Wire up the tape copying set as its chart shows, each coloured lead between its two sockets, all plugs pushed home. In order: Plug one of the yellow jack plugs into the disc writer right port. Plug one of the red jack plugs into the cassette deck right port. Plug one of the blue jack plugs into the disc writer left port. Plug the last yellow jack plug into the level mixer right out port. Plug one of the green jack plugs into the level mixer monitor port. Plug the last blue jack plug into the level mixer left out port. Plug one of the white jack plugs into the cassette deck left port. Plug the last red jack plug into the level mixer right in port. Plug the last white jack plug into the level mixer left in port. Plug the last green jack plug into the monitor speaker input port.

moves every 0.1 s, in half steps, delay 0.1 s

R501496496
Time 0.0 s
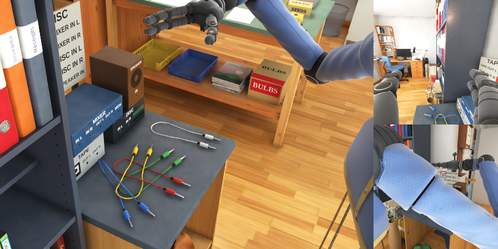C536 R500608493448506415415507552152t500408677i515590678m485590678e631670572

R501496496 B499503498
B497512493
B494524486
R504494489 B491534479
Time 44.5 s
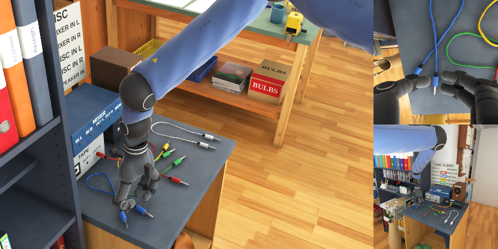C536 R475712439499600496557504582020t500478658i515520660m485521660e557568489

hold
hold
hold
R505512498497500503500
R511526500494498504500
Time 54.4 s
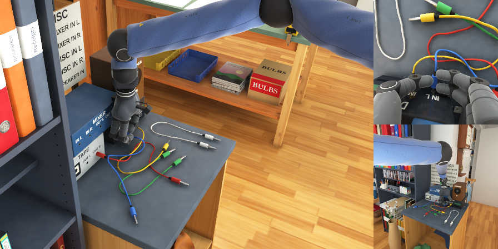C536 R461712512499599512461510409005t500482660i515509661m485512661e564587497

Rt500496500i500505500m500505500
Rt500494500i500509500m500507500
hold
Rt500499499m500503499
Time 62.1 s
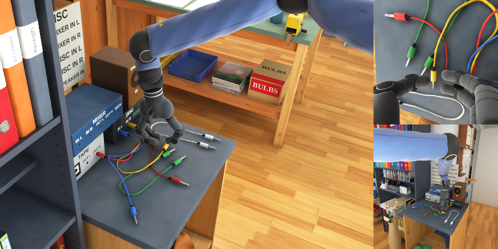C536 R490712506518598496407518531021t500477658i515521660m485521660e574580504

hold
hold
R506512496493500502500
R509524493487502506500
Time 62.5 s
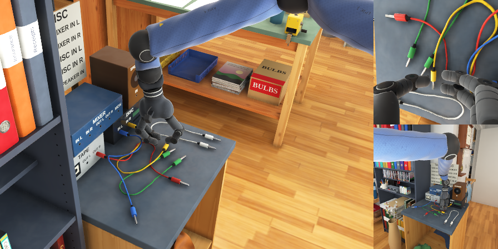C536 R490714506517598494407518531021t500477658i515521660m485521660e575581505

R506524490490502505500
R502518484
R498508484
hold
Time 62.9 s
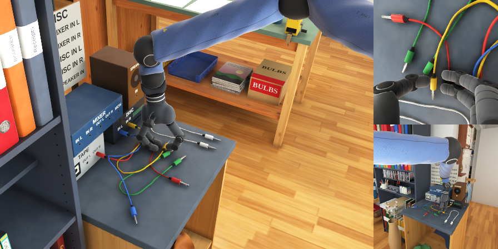C536 R491718503515598489406518531021t500477658i515521659m485520660e577585506

hold
R503498497t500505500i500497500m500496500
Rt500506500i500496500m500495500
Ri500496500
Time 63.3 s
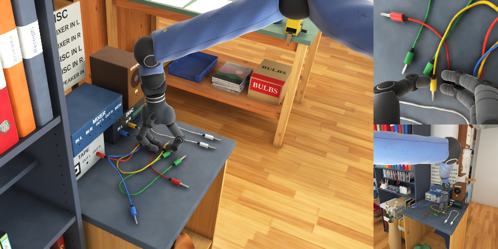C536 R491718503515598489406517531015t500481658i515519660m485518660e577585506

Rt500504500i500496500m500495500
Ri500496500m500495500
Rt500503500i500496500m500495500
Rt500503500i500496501m500495500
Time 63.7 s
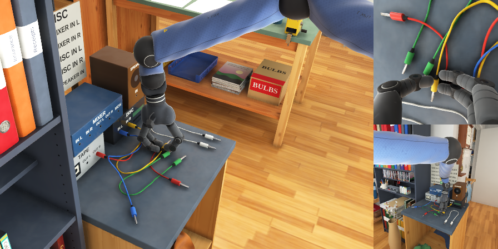C536 R491718503515598489406518531007t500485659i515515659m485514660e577585506

Rt500499500i500496501m500500499
Ri500495500m500500499
Ri500495499
Ri500498499
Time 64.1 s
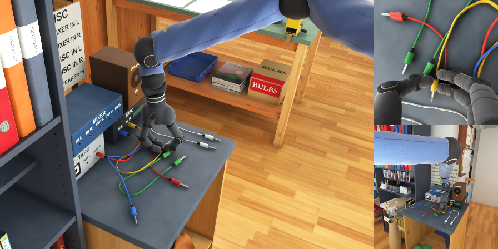C536 R491718503515598489406518531006t500484659i515510661m485513660e577585506

Rt500506497i500496497m500496498
Rt500512493i500492495m500491496
Rt500516491i500488493m500488494
hold
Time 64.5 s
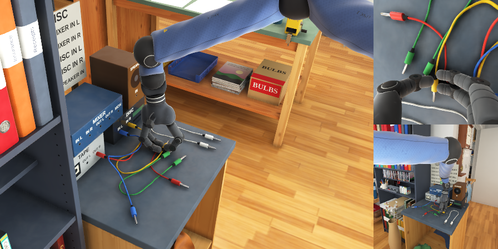C536 R491718503515598489406518531004t500485659i515510660m485513660e577585506

Rt500516490m500487493
Ri500487492
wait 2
R501478498
R499458497502498501500
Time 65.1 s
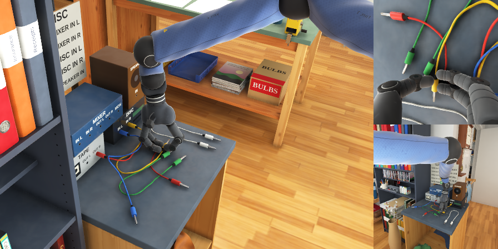C536 R491718503515598489406518531004t500485659i515510660m485513660e577584506

R494450493506488507500
R491456490510476513500
R485462488513470516500e517464507
R484470487514464518500
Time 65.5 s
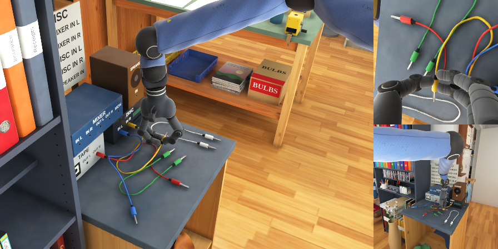C536 R489709503510599495403511522004t500485659i515510660m485514660e581578508

R477472487512458518500
R477472487512456513500
R474466485511452511500
R472466485508450507500e493470491
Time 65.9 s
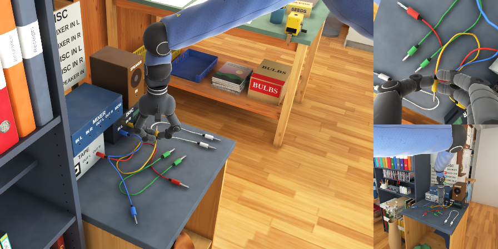C536 R484703500498600506400498492004t500485659i515510660m485514660e584571509

R469464486507448505500
R469464486506446500500
R470466484505446498500
R469470486501446496500e479494488
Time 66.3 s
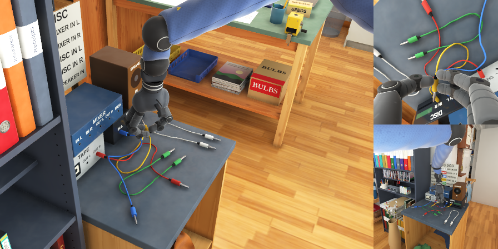C536 R477696498491599510412497453004t500485659i515510660m485513660e582564506

R470472488498448493500e475510488
R470476488495452490500e465506480
R472480489494458489500e454494469
R476482491492464488500
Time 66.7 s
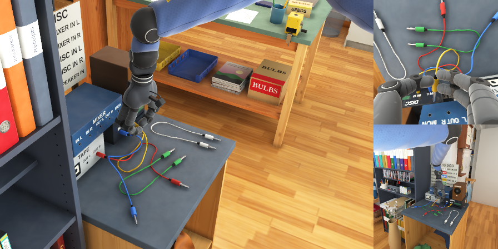C536 R470691495493600506438500422004t500485659i515510660m485514660e577562503

R476488495494472489500
R476492501495482491500
R479498505498490495500
R485500505
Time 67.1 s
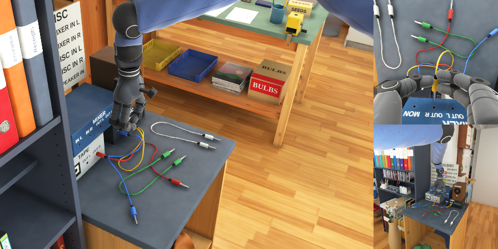C536 R464689495501600499457500410004t500485659i515510660m485514660e566561495

R494498500
hold
hold
hold
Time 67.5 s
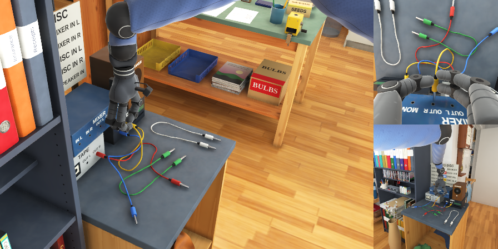C536 R462689496501600499458500409004t500485659i515510660m485514660e564561494

R501498498
hold
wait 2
R499496497
R494496500499502497500
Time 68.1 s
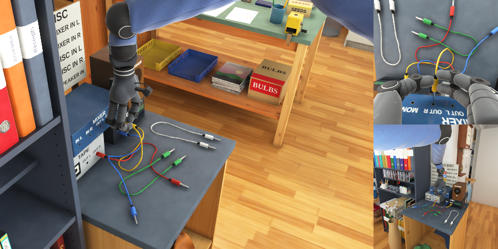C536 R462689496501600500458500409004t500485659i515510660m485514660e564561494

R490498503
R490498503499502497500
R493498502
R491496501
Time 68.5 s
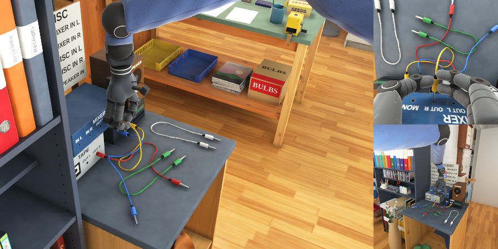C536 R460689497503600498457500410004t500485659i515510660m485514660e561563492

R490496503
R490498503
R490498503
R490496503
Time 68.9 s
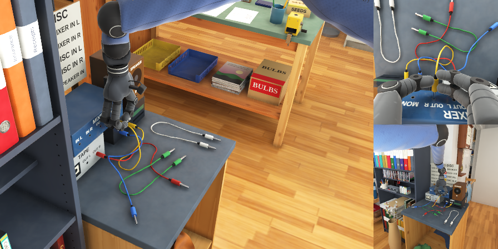C536 R458689498503600498457500410004t500485659i515510661m485514660e559563491

R490496503
R490496503
R490496503
R488496504
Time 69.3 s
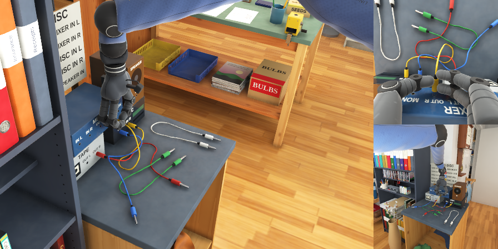C536 R456689499503600498456500410004t500485659i515510661m485514660e557564489

R487496506
R484496507
R485496505
R488496504
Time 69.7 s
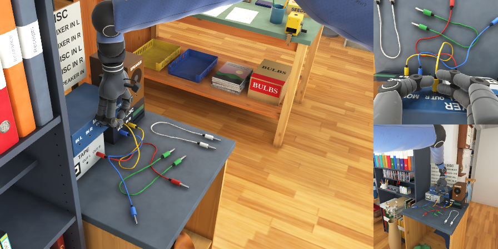C536 R454689500503600498457500410004t500485659i515510661m485514660e555565487

R488496504
hold
hold
R498496499t500514491i500489493m500488494
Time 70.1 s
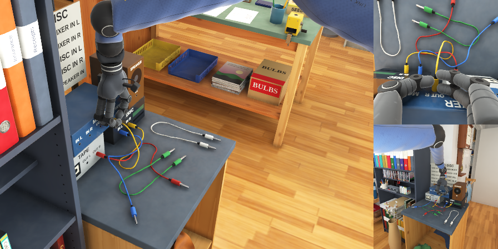C536 R454690500502600499458500409004t500485659i515510661m485513660e555566487

R503496497t500506497i500495498m500495498
Rt500499500i500501500m500501500
R504494495t500498500i500502500m500502500
R517478489502506505500t500497500i500504500m500504500
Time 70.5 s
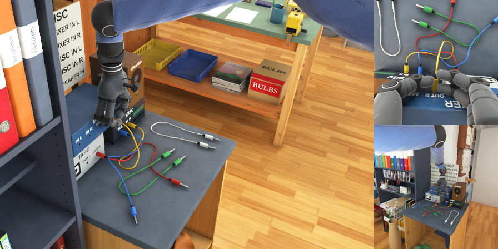C536 R454690500502600499458500409005t500485659i515510661m485514660e556565488

R532464485508512514500t500499500i500501500m500501500
R539468487510524519500t500496500i500507500m500504500
R539482489510538519500t500495499i500509499m500505500
R532494491508546518500e557506540
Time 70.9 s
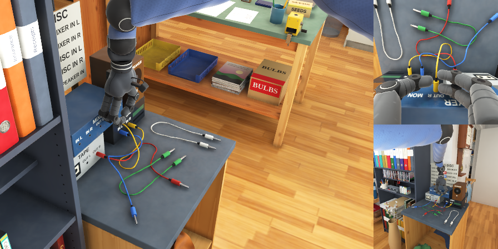C536 R459685498493600504449500414010t500482659i515513661m485516660e569561497

R530500490504550517500
R533504492500552515500t500499500
R537506493497554512500
R539506494496556509500e527520519
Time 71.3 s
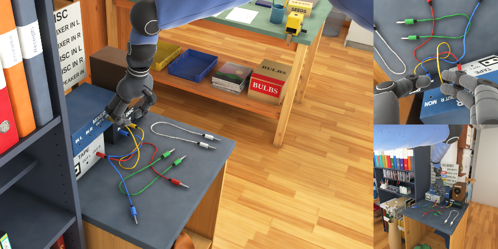C536 R467685497483598513418493444021t500478658i515521660m485521660e583564507

R534508494493556508500e518518514
R535510492491558505500
R536514495490556503500
R536518495489554500500
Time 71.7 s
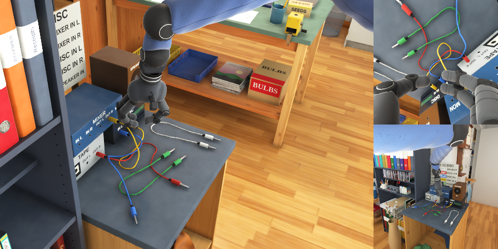C536 R475687496484598515402486485021t500477658i515521660m485521660e588568510

R536526495488554497500
R533532493488552493500e495534502
R530538495487550490500e483530495
R525540497484546485500
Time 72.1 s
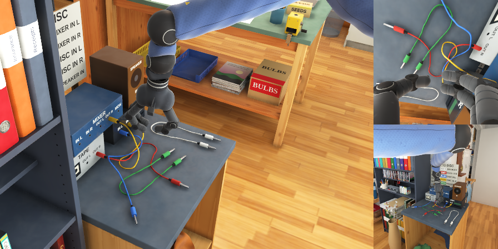C536 R483694496492599511404490527021t500477658i515521660m485521660e588574511

R525538497483542483500e470526488
R522534498484538481500e460510480
R520530499486534482500e462518481
R516532498489526485500e471534486
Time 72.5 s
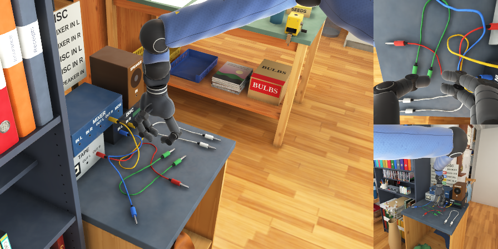C536 R488704495507600498417507556021t500478658i515521660m485521660e582578508

R511534498491516490500e477536489
R505532498496508494500e478528489
R503522497
R501508496
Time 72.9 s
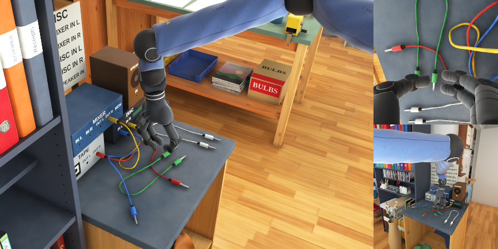C536 R490711495514599491425516564021t500478658i515521660m485521660e579583507

hold
R501496498
hold
hold
R504510495500502500500
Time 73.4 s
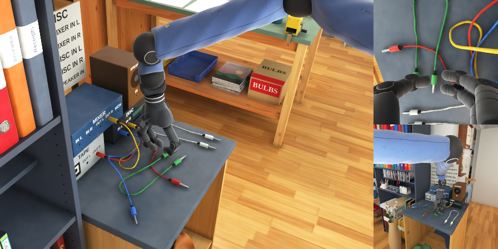C536 R490712495514599491425516564021t500478658i515521660m485521660e579583507

R508524490500504500500
R508528490
R507522494
R503510497
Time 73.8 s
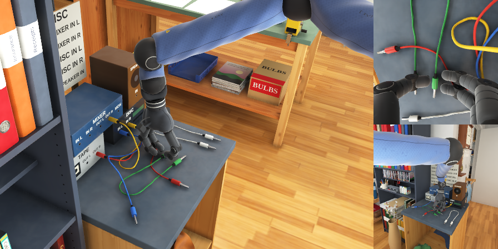C536 R491718494514599491426516565021t500478658i515521660m485521660e579587507

Ri500500501
Ri500500502
Rt500505500i500498502m500496500
Ri500497501m500495500
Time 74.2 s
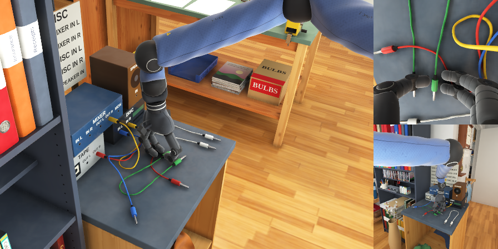C536 R491718494513599491426516565020t500478658i515521659m485521660e579587507

Ri500496501m500495500
Rt500503500i500496501m500495500
Rt500503500i500496501m500495500
Rt500503500i500496501m500495500
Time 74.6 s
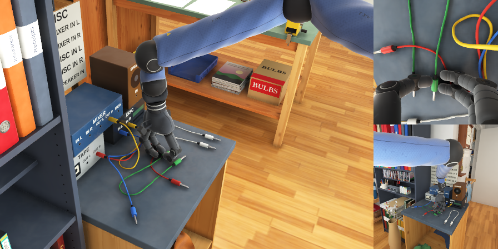C536 R491718494513599491426516566011t500483658i515517659m485516660e579587508

Rt500500501i500496501m500495500
Rt500498500i500496501m500500499
Ri500495500m500501499
Ri500495500
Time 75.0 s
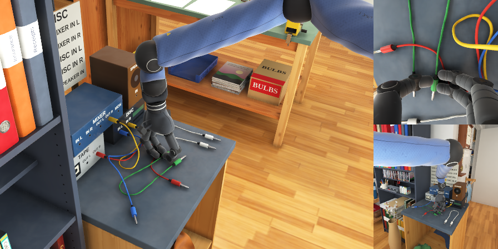C536 R491718494513599491426516566007t500483659i515513660m485512660e579587507

Ri500495500
Ri500495500
Ri500495500
Ri500498500
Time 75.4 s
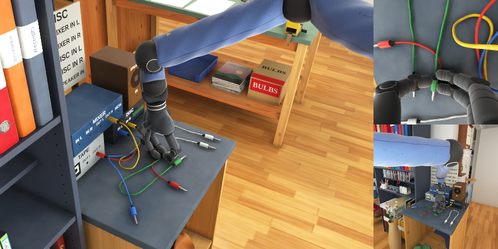C536 R491718494513599491426516566006t500482659i515509660m485513659e579587507

Rt500505498i500498498m500498499
hold
hold
Ri500497499
